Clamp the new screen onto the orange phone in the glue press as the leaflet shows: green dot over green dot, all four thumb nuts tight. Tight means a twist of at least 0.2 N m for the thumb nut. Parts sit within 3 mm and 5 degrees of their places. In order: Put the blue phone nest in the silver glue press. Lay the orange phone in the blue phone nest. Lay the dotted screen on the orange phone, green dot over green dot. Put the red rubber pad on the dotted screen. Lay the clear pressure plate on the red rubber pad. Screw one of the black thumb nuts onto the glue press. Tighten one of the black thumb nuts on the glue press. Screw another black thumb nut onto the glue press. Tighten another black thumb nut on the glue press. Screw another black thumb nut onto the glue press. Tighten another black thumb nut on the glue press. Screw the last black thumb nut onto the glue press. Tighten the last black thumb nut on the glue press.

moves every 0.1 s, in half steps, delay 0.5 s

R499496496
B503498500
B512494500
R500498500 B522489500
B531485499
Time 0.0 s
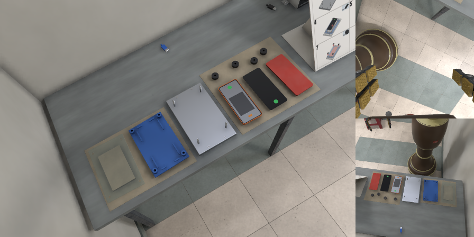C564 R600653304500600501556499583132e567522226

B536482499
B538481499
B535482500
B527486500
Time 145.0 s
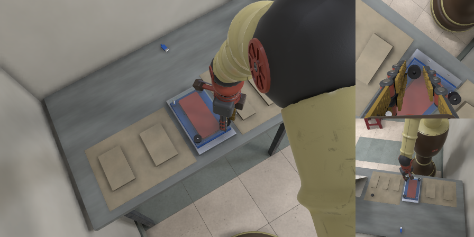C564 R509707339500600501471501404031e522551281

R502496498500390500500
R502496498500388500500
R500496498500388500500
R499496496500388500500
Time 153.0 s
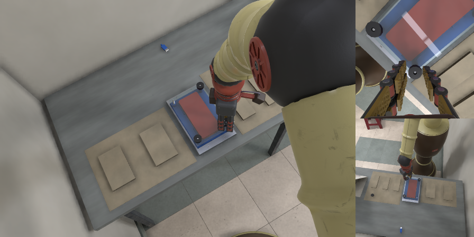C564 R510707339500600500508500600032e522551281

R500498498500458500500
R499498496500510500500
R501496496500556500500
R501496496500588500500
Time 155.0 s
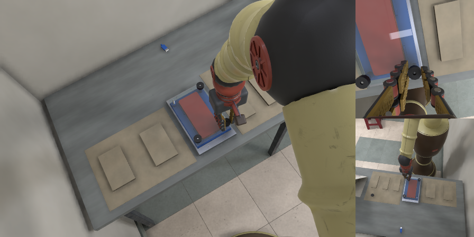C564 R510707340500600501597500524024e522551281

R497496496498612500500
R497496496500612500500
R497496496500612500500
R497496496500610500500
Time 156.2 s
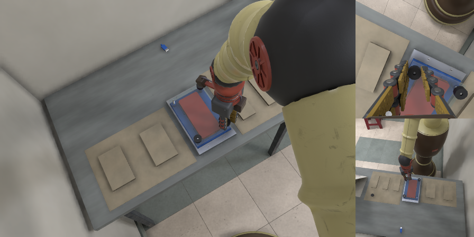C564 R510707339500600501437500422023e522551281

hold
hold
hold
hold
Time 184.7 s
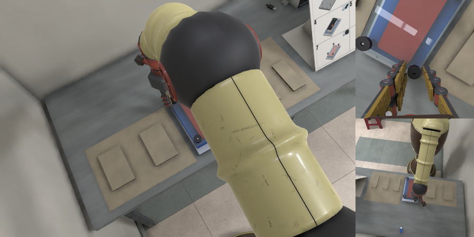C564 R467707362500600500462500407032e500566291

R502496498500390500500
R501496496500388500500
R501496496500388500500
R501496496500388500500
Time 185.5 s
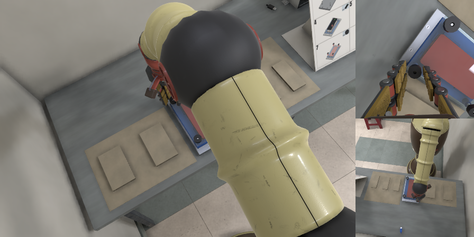C564 R467706362500600501596500472032e500566291

R500496498500388500500
R502496498500388500500
R502496498500388500500
R502496498500388500500
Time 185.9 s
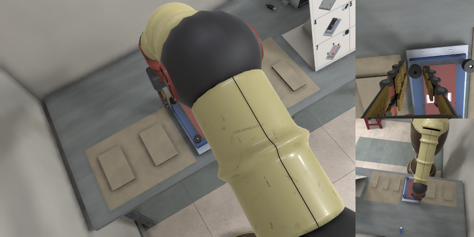C564 R467706362500600501585500552032e500566291

R500496498500388500500
R500496498500388500500
R500496498500388500500
R500496498500390502500
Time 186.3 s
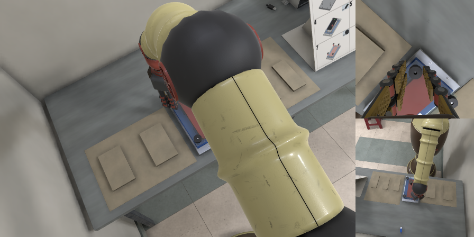C564 R468706362500600500518500598032e500566291

R500496498500394502485
R501496496500420500500
R501496496500456500500
R500496498500510500500
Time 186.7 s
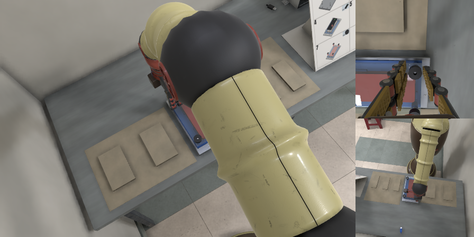C564 R468707362500600500439500579032e500566291

R500496498500556500500
R502496498502588500500
R501496496502604500500
R501496496500610500500
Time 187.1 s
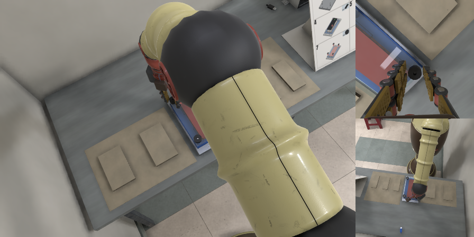C564 R467707362500600500403500524032e500566291

R501496496500612500500
R501496496500612500490
R501496496500612500500
R501496494500612500500
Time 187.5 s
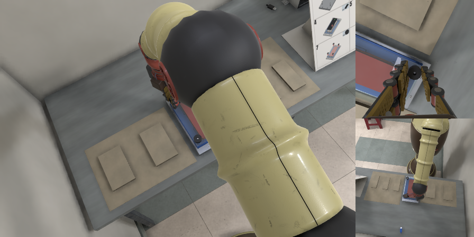C564 R467707362500600501423499564024e500566291

R501496494500610500500
R501496494500610500500
R501496494500612500500
R501496494500612500500
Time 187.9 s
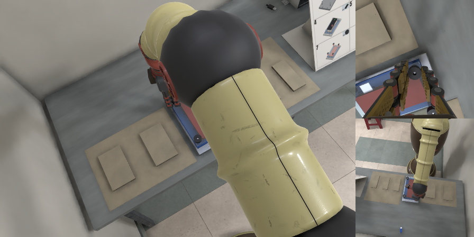C564 R467707362500600501496499600024e500566291

R501496492500612500500
R499496492500612500500
R499496492498610500500
R499496492498610500500
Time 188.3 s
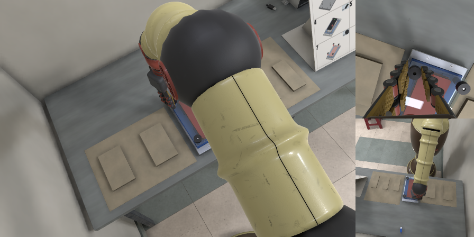C564 R467707362500600501571500571024e500566291

R499496494500612500500
R499496494500612500500
R497496494498610500500
R497496494498610500500
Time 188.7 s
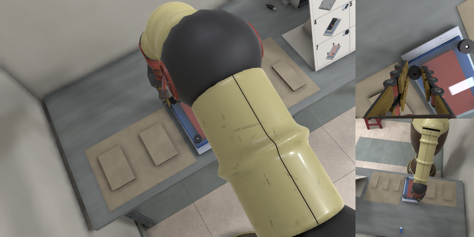C564 R468707362500600501600500495024e500566291

R497496494500612500500
R497496494500612500500
R497496496500612500500
R497496496500612500500
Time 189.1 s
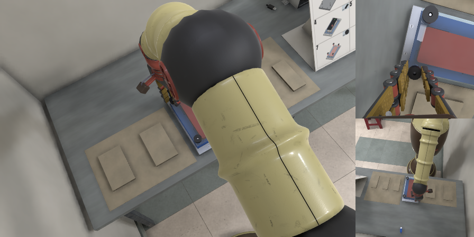C564 R468707362500600501563501423024e500566291

R497496496500606500500
R497496496500578500500
R497496496500548500514
R497496496500526500508
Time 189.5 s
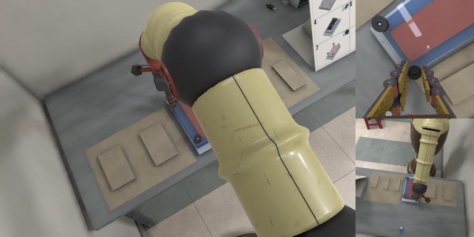C564 R468707362500600501486501401024e500566291

R497496496500514500500
hold
hold
hold
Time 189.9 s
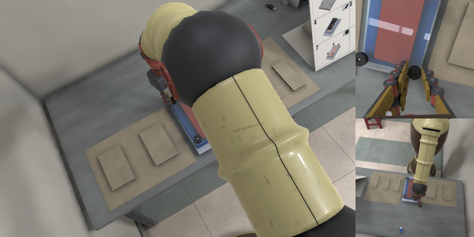C564 R468707362500600500427500431024e500566291

hold
hold
hold
R502496498500466500500
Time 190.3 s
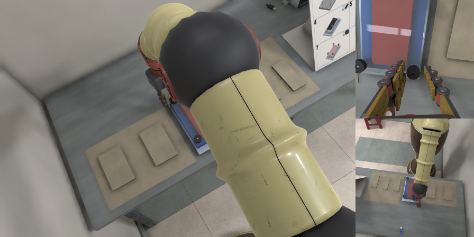C564 R467707362500600500421500439038e499566291

R502496498500430500500
R500494498500408502500
R499494496500396502500
R501496496500390500500
R501498496500388500500
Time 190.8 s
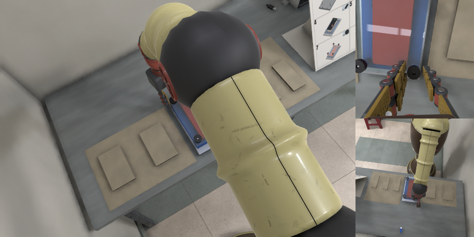C564 R467707362500600500421500438032e500566291

R499496496500388500500
R501496496500388500500
R501496496500388500500
R502496498500388500500
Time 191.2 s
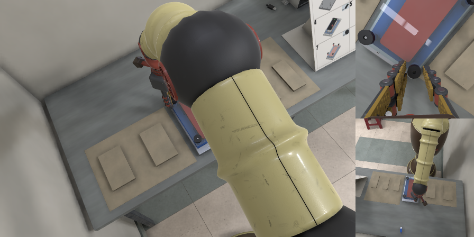C564 R467706362500600500473500404032e500566291

R502496498500388500500
R502496498500390500500
R501496496498390500500
R502496498498388500500
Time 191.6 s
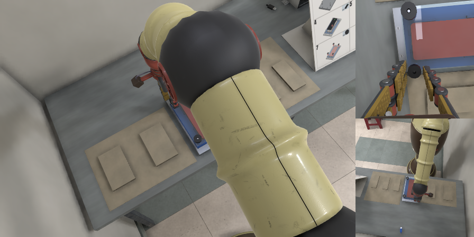C564 R467707362500600500554500416032e500566291

R502496498500388502500
R500496498500388502500
R502496498500388500500
R502496498500388500500
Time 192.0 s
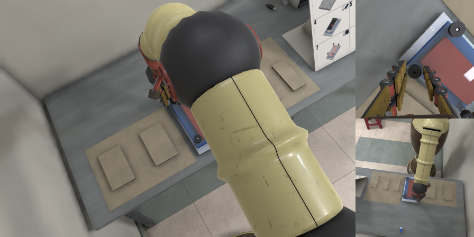C564 R467707362500600501599500483032e500566291

R500496498500388500500
R500496498500390500500
R500496498500390502500
R502496498500388502500
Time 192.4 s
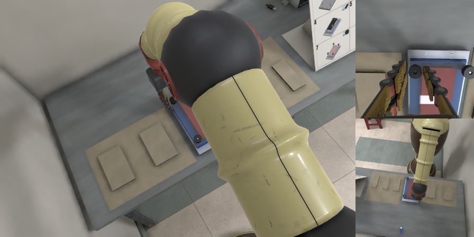C564 R467707362500600500579500562032e500566291

R502496498500388500500
R502496498500388500500
R500496498500388502500
R499496496500394502485
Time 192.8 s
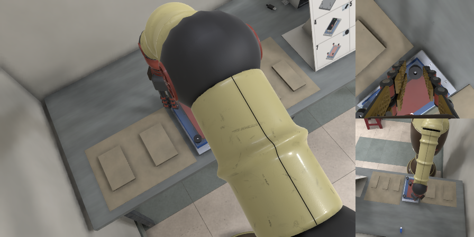C564 R467707362500600500507500600032e500566291

R499496496502420500500
R500496498502456500500
R500496498500510500500
R502496498500558500500
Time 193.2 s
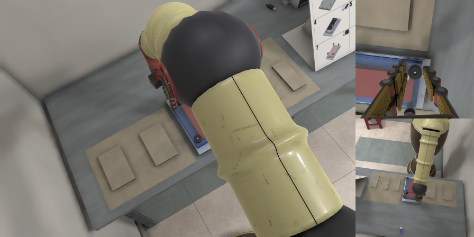C564 R468707362500600500431500572032e500566291

R501496496500588500500
R501496496500604500500
R501496496500610500500
R501496496500612500500
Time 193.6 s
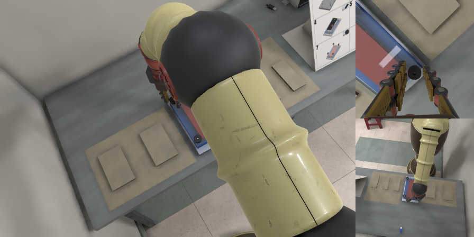C564 R467707362500600501402500522032e500566291

R501496496500612500490
R501496494500610500500
R501496494500610498500
R501496494500612498500
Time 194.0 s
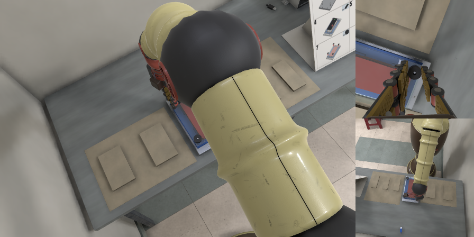C564 R467707362500600500430500572024e500566291

R501496494500612500500
R501496494500612500500
R501496494500612500500
R499496494500610500500
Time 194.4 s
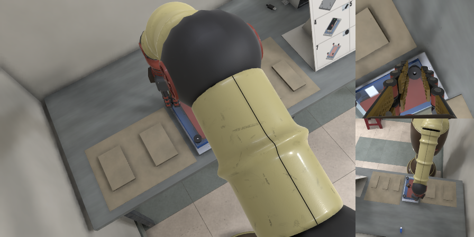C564 R467707362500600500506500600024e500566291

R499496494500610500500
R499496494500612500500
R499496494500612500500
R499496494500610500500
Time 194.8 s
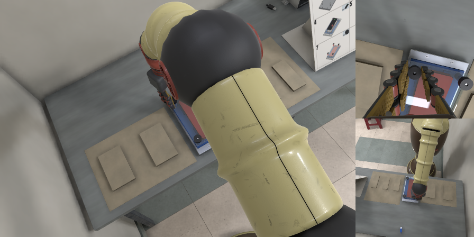C564 R468707362500600501578500563024e500566291

R499496494500610500500
R497496494500612500500
R497496494500612500500
R497496494500610500500
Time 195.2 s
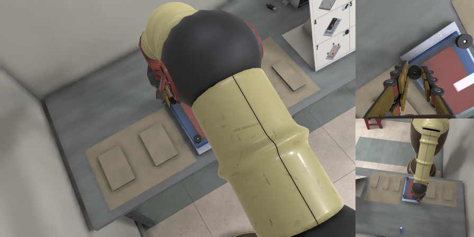C564 R468707362500600501599500485023e500566291

R497496496500610500500
R497496496500612500500
R499496496500612500500
R499496496500606500500
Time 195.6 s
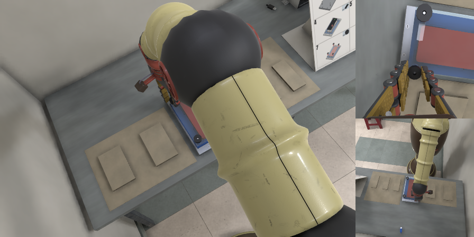C564 R468707362500600501555500417023e500566291

R499496496500580500500
R499496496500550500515
R499496496500526500508
R499496496500512500500
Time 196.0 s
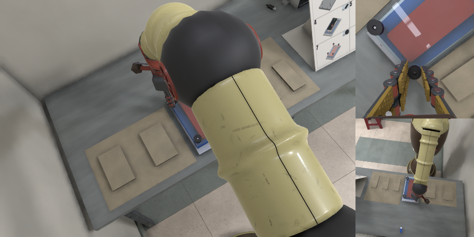C564 R468707362500600500476500403023e500566291

hold
hold
hold
hold
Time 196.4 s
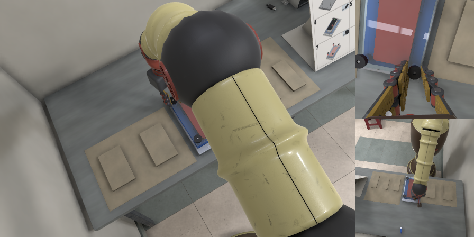C564 R467707362500600500425500434023e500566291

hold
hold
R500494498502468500500
R499494496502432500500
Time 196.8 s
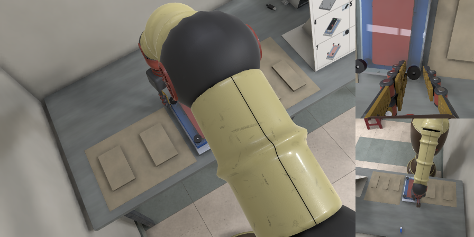C564 R467707362500600500421500438032e500566291

R499496496500408500500
R501498496498394500500
R502496498500390500500
R500496498500388502500
R499496496500388502500
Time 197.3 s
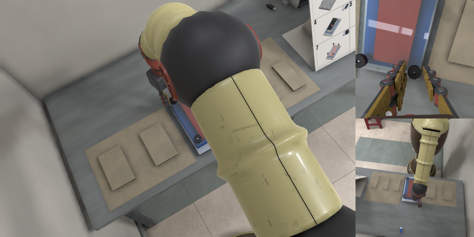C564 R467707362500600501433501426032e500566291

R501496496500388500500
R501496496500390500500
R501496496500390500500
R502496498500388500500
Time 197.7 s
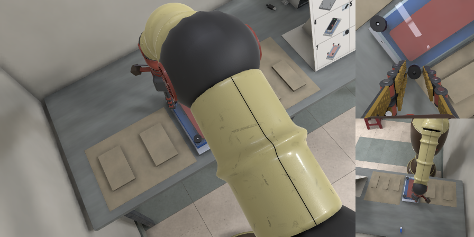C564 R467707362500600501504501400032e500566291

R502496498500388500500
R502496498500388500500
R501496496500388500500
R502496498500390500500
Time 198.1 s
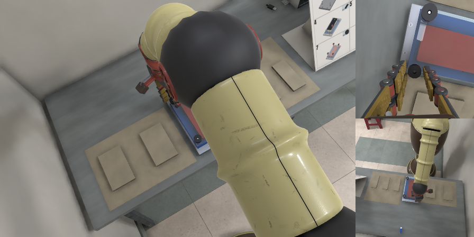C564 R467707362500600500577500436032e500566291

R502496498500390500500
R500496498500388500500
R500496498500388500500
R502496498500388500500
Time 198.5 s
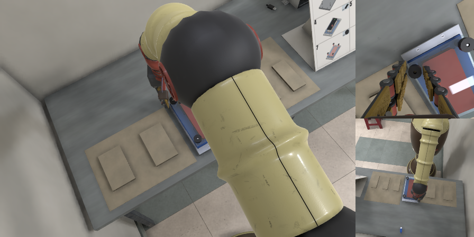C564 R467707362500600501599500514032e500566291

R502496498500388500500
R502496498500390500500
R500496498500390500500
R500496498500388500500
